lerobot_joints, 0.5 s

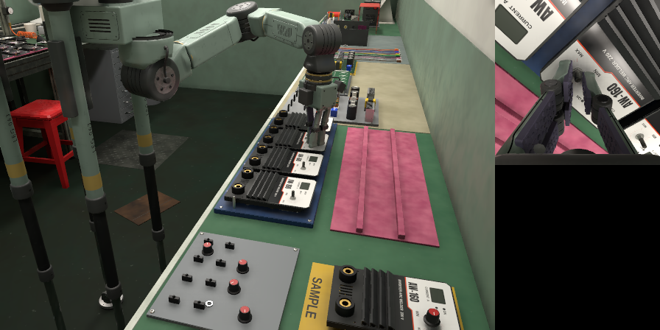R joints -68 105 83 118 73 88 -98, 643 50 853, 0 0 -100, -74 67 0, 10. Torso joints 580. Base. Camera 735 -927 1264, -24 86 -45, 96 26 0
{"j1.pos": -67.9, "j2.pos": 105.4, "j3.pos": 83.4, "j4.pos": 118.0, "j5.pos": 73.4, "j6.pos": 88.5, "j7.pos": -98.4, "grip.pos": 9, "t1.pos": 579.9, "forward.pos": 0.0, "left.pos": 0.0, "turn_left.pos": 0.0}

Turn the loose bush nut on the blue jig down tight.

{"j1.pos": -65.8, "j2.pos": 98.7, "j3.pos": 79.8, "j4.pos": 117.8, "j5.pos": 77.5, "j6.pos": 94.8, "j7.pos": -32.6, "grip.pos": 8, "t1.pos": 580.6, "forward.pos": 0.0, "left.pos": 0.0, "turn_left.pos": 0.0}
